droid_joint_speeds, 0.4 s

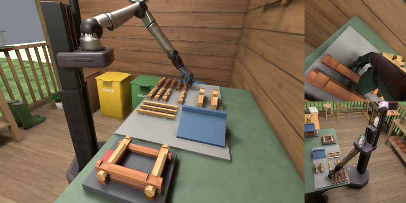R joints -36 72 -32 83 6 5 49, 658 98 34, 0 0 -100, 92 -39 0, 31, tips 15 24 124, 24 70 126, 6 69 125, -10 40 66, -21 39 60. Torso joints 822. Base. Camera 305 -966 438, 9 89 -45, 100 -9 2

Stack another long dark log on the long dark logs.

[0.00, 0.00, 0.00, 0.00, 0.00, 0.00, 0.00, 0.91, 0.002, 0.012, 0.000, 0.000, -0.016, 0.000, 0.000, -0.012, 0.000, 0.000, 0.000, 0.000, 0.000, 0.000, 0.000, 0.000, 0.000, 0.000, 0.000]
